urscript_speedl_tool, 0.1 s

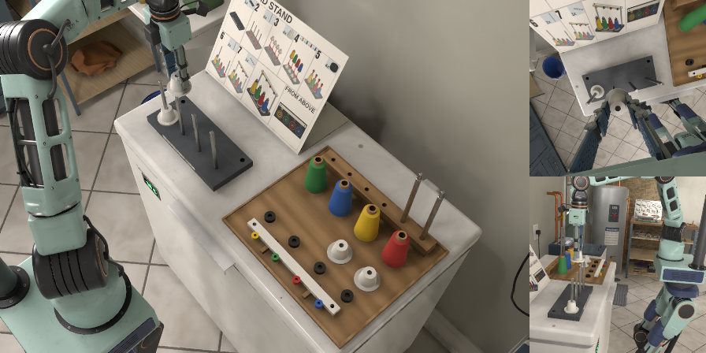R -212 955 966, 1 100 -1, 63 -1 -77, 35. Base. Camera 1209, 0 82 58, 100 1 0

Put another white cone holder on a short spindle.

speedl(in_tool([-0.002, -0.026, 0.094, 0.00, 0.00, 0.00]), a=5)
rq_move(207)
set_base([0.000, 0.000, 0.00])
